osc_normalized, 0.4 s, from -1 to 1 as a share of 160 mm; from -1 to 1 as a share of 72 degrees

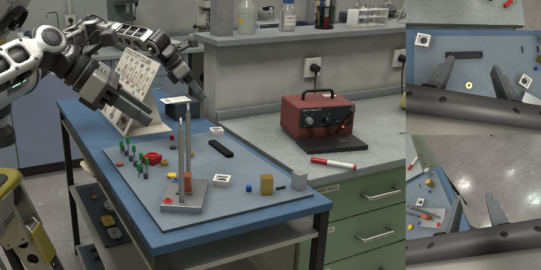R 460 -243 343, 77 14 -62, 17 -98 0, 41. L 521 378 220, 60 15 -78, 25 -97 0, 64. Base. Camera 618 -1064 607, -6 94 -34, 100 6 0

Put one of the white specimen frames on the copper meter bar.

[0.000, 0.000, 0.000, 0.000, 0.000, 0.000, 0.26, 0.100, 0.460, -0.385, -0.017, 0.063, 0.055, -0.17, 0.000, 0.000, 0.000]
